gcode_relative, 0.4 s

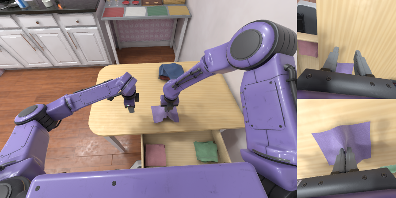R 456 -135 860, 0 0 -100, -1 -100 0, 6. L 450 71 918, 1 0 -100, 100 -1 1, 41. Base. Head -3 58. Camera 119 -4 1523, 53 -3 -85, -5 -100 0

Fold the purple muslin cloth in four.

T1 G91 G1 X0.0 Y0.0 Z0.0 A0.0 B0.0 C0.0 S4.4
